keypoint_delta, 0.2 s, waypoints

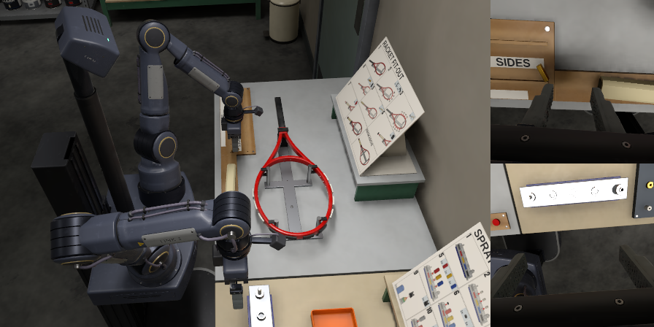R -44 885 513, 0 100 0, 5 0 -100, 110. L -69 1146 1214, -1 100 0, 1 0 -100, 44. Base. Camera 1231, -2 72 70, 100 3 0

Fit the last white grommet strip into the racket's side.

R500500500500500500500500500 L488508560500501502500500502 B500500500
